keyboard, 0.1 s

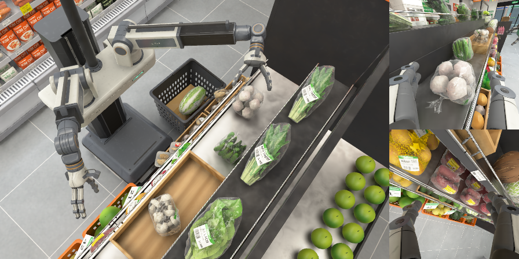R -353 1157 261, 18 77 -62, -12 -61 -79, 125, tips 0 -72 145, 12 71 147, -12 71 146. L 277 1072 738, -15 23 -96, -98 10 18, 126, tips 0 75 146, 12 -74 147, -12 -74 147. Camera 1196, 3 90 44, 100 -3 0

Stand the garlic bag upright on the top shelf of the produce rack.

L> d4 f9 w5 i3 e1 j2
